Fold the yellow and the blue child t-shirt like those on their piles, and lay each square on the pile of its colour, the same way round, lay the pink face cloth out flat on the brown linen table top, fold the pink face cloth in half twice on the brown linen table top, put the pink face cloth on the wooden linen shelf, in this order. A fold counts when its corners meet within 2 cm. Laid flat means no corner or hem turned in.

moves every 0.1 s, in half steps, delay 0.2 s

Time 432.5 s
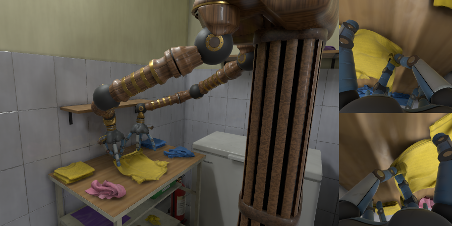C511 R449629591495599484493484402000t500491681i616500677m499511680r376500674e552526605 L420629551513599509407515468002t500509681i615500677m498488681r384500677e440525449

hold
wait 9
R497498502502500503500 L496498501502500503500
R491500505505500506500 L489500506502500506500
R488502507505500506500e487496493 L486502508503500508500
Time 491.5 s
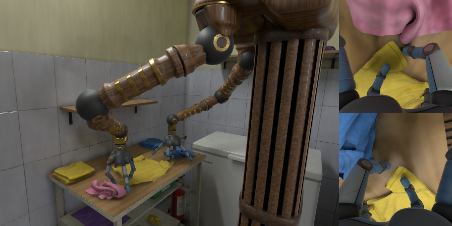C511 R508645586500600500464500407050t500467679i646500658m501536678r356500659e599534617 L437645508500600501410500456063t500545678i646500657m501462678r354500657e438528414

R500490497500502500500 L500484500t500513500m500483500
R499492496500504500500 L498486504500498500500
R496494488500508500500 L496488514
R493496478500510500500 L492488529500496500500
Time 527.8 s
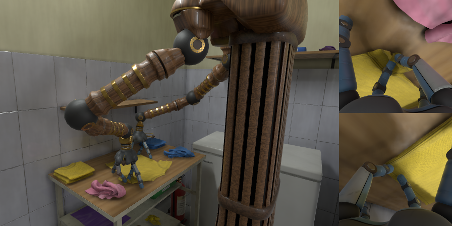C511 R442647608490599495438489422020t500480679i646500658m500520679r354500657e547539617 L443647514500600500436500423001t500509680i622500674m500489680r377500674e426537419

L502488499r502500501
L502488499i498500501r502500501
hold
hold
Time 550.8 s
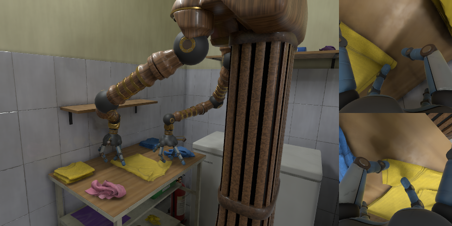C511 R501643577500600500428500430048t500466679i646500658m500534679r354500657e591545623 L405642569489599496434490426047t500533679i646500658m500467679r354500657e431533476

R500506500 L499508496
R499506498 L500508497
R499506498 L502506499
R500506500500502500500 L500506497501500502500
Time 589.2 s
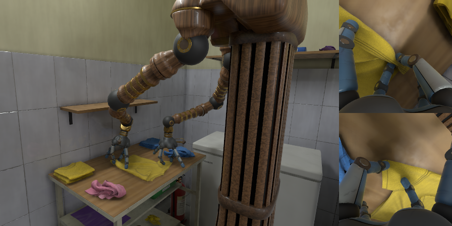C511 R501647578500600500427500432047t500467678i646500657m500534678r354500658e591547621 L414646569477594476437467430001t500512681i616500677m501492682r385500677e439533491

L504496502511500491500t500521498i523500486m499476498r477500486
L505498503509500493500i519500488m499472501r481500487
L506498501506500495500t500514499i514500490m500481499r486500489
L506498501506500495500t500506499i509500492m500491499r490500492
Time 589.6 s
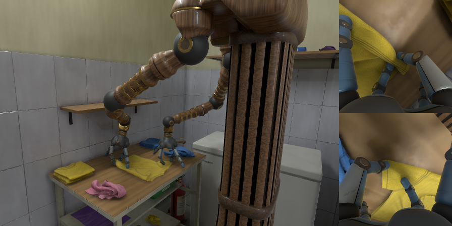C511 R501647578500600500427500432047t500467678i646500657m500534678r354500658e591547621 L414645570483597485435477428029t500526680i634500667m500478680r367500668e436533485

L506498501505500493500
L506498501503500495500
L505498503503500498500
L505498503503500498500
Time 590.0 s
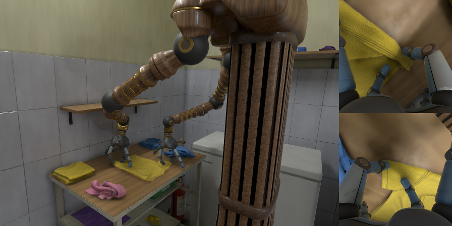C511 R501647578500600500427500432047t500467678i646500657m500534678r354500658e591547621 L415645571487598488434482427051t500535679i645500658m500465679r354500657e435534483

L507498502503500498500
L506498501503500498500
L504498502503500498500
L505498503
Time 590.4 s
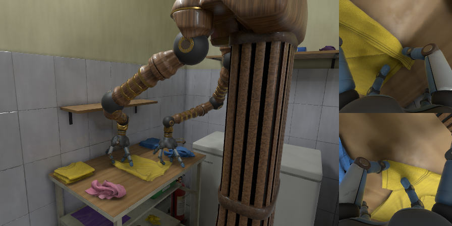C511 R501647578500600500427500432047t500467678i646500657m500534678r354500658e591547621 L417645572489599490434485427051t500536679i646500657m500465679r354500657e435534483

L507498502502500499500
L507498502
L504498502502500499500
L503498500
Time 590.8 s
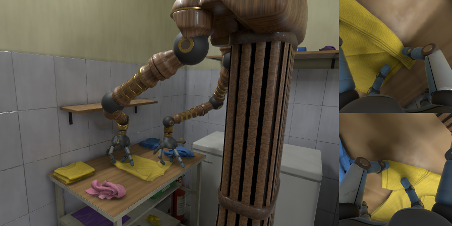C511 R501647578500600500427500432047t500467678i646500657m500534678r354500658e591547621 L418645573490599492433487426051t500536679i646500657m500465679r354500657e436534483

hold
hold
L499498496498500501500t500495500m500505500
L498498497497498505500
L498496497493498508500m500505500
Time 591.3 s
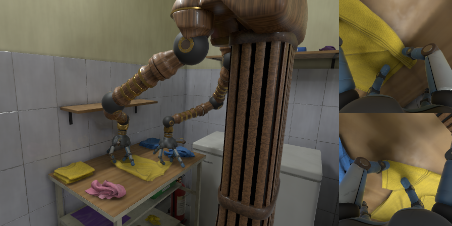C511 R501647578500600500427500432047t500467678i646500657m500534678r354500658e591547621 L418645574490599492433487426051t500535679i646500657m500465679r354500657e436534484

L499496496491500507500t500495500m500505500
L498498494492500506500m500505500
L496498495493500508500t500496500m500505500
L498496497493500508500t500495500m500505500
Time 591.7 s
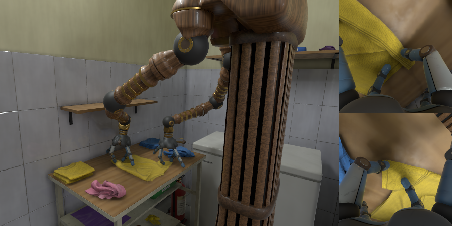C511 R501647578500600500427500432047t500467678i646500657m500534678r354500658e591547621 L417645573486598486435480427039t500529679i646500657m500471679r354500657e438533488

L499496496492500506500m500505500
L498496494491500507500t500495500m500506500
L499496496492502509500t500495500m500506500
L499494496493502508500t500495500m500506500
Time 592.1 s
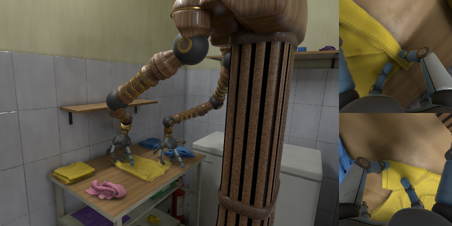C511 R501647578500600500427500432047t500467678i646500657m500534678r354500658e591547621 L416645573481596481436473428028t500524679i646500657m500476679r354500657e440532492

L499494496493500508500t500495500m500506499
L499496496493500508500t500495500m500506499
L498496494492500506500t500495500m500506500
L498496494492500506500t500495500m500505500
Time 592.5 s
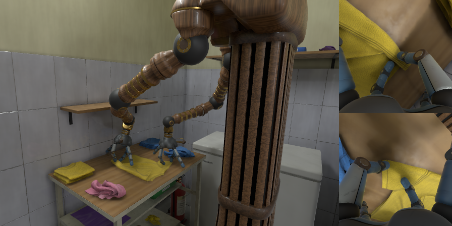C511 R501647578500600500427500432047t500467678i646500657m500534678r354500658e591547621 L416644572475594476437465430015t500518679i646500657m500483679r354500657e442532496

L499496496493500508500t500495500m500505500
L499494496492500509500t500495500m500506500
L501494494492502506500t500495500m500506500
L499496496495502504500t500494499m500507501
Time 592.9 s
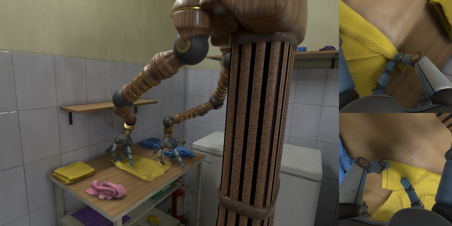C511 R501647578500600500427500432047t500467678i646500657m500534678r354500658e591547621 L415643571470591470439458433003t500512679i646500657m500489679r354500657e445531500

Lt500493499m500508500
Lt500492500
Lt500494497i499500501m500511495r501500501
Lt500490493i495500504m500518491r504500504
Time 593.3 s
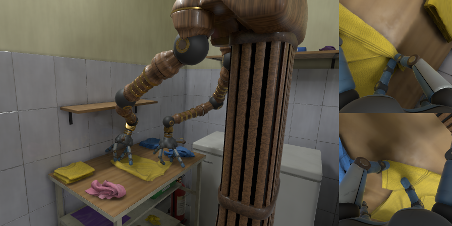C511 R501647578500600500427500432047t500467678i646500657m500534678r354500658e591547621 L415643571467589468440454435000t500509681i646500657m500490684r354500657e446531502

Lt500489492i492500506m500521490r509500508
Li492500506r509500508
Li492500506r508500506
Li492500506r509500506
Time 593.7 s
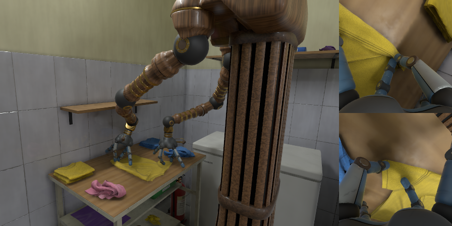C511 R501647578500600500427500432047t500467678i646500657m500534678r354500658e591547621 L415643571467589468440454435000t500510681i640500662m500493683r359500662e446531502

Li492500505r506500504
Li492500505r502500501
L501494494i492500505
L499492493i493500504
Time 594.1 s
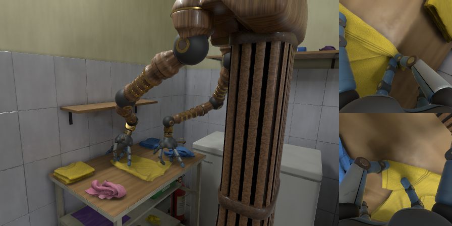C511 R501647578500600500427500432047t500467678i646500657m500534678r354500658e591547621 L415643571467589468440454435000t500510681i631500668m500493682r374500673e447531502

L498490494i493500504
L498490494i493500504r495500497
L497488492i494500503
L498488491i494500503
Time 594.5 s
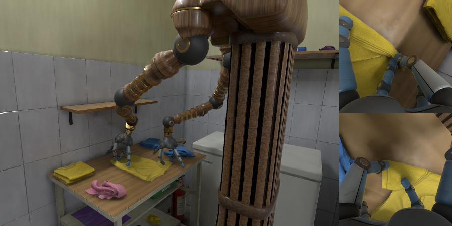C511 R501647578500600500427500432047t500467678i646500657m500534678r354500658e591547621 L414642571467589468440454434000t500510681i623500673m500493682r376500674e445530500

L498490494
L498492494
hold
hold
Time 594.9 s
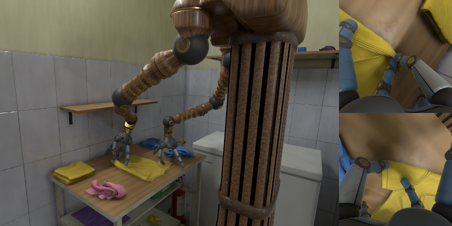C511 R501647578500600500427500432047t500467678i646500657m500534678r354500658e591547621 L413640570467589468440454434000t500510681i616500676m500493682r371500671e443529499

hold
R500492497 L502496496
R500486497t500506501m500495501
R500484497t500511501m500489501 L499496496
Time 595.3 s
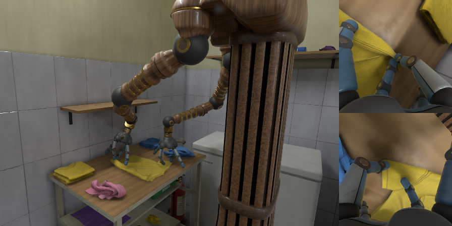C511 R501647578500600500427500432047t500467678i646500657m500534678r354500658e591547622 L413639569467589468440454435000t500510681i616500677m500493682r371500671e443529499

R500484497t500512500m500489500 L499496496
R502484499t500502499m500497499 L498496494
R500484500t500506497i498500502m500492496r502500501 L498496494
R496486501498498501500t500503500i499500500m500496500r500500499 L498494494506500498500
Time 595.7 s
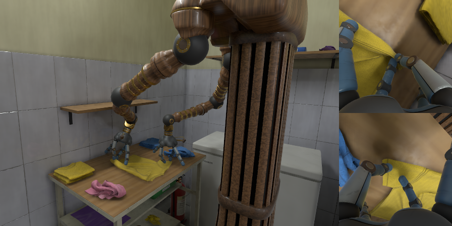C511 R501644578500600500427500432027t500478679i646500657m500524679r354500658e591546622 L413639569467589468440454435000t500510681i616500677m500493682r371500671e442529498

R490490503497498502500t500504499i499500501m500496499r501500501 L498494491512500493500
R477490510498496504500t500504498i497500503m500494497r504500504 L497494490517500489500
R464490519497496505500t500500501i503500497m500500501r499500500 L496492488520500487500
R447490527497496505500t500500501i502500498m500499500e469488509 L494492489521500488500
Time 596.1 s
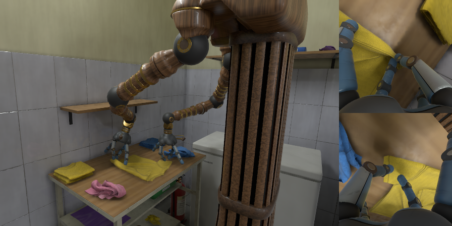C511 R498641579498600498428497430018t500481677i643500660m500519677r355500659e591544623 L413638568471592475438462431000t500510682i616500677m500494682r371500671e437529491

R436492532497496505500t500502499i500500499m500497499r501500501e458488508 L494492489521500488500
R427494537495496507500t500499500i502500498m500500501r498500498e452492504 L496494488522500485500
R421494539495496507500t500501500i501500499m500499500r500500499 L494492487523500484500
R421492539496496508500t500503499i496500503m500496498r502500502 L496494488524500486500
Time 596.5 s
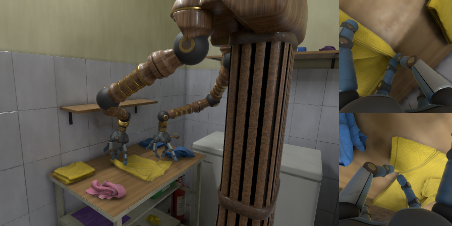C511 R484640586494600494431492428015t500483677i644500659m500517677r356500659e583542625 L412637567480598490435479427000t500510682i616500677m500494682r371500671e430530476

R422494536496496508500t500506498i492500506m500492496r506500505 L495494491523502487500
R426496533498496507500t500497501i502500499m500503502r495500496 L499496493518502488500
R431498529498496507500r495500496 L499496496514500492500
R430502525498496507500r495500496e441492490
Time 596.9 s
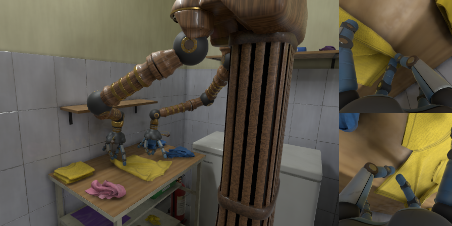C511 R467639595491599491434487426008t500486676i641500662m500513675r361500664e571541624 L411636566490599506433498426000t500510682i616500677m500494682r371500671e426533462

R426506523498496507500r496500496 L500498497503500498500
R425506521499496506500 L503500498
R428508516499498506500
R435508511501498507500r495500496
